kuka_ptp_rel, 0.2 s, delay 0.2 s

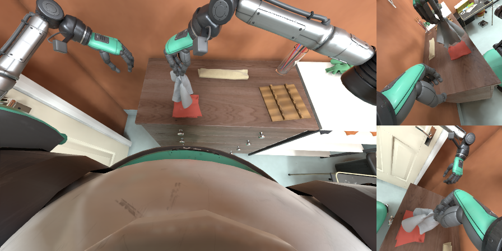R joints 77 30 -79 107 80 -60 -3, 402 72 391, 1 0 -100, 21 98 0, 0, tips 15 37 124, 21 50 125, 4 48 125, -12 47 122, -27 49 109. L joints 30 60 -23 91 95 -80 -60, 459 318 326, -1 0 -100, -31 95 0, 31, tips 15 -24 124, 21 -69 126, 4 -70 126, -12 -70 121, -28 -72 109. Torso joints 355. Base. Head 6 66. Camera 72 6 720, 38 4 -92, 10 -99 0

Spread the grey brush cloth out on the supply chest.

R: PTP_REL {A1 -0.42, A2 3.57, A3 1.28, A4 1.14, A5 1.36, A6 -0.32, A7 -1.32}
L: PTP_REL {A1 -1.13, A2 0.73, A3 0.38, A4 2.46, A5 -0.18, A6 1.08, A7 2.12}
L: GRIP(31.2)
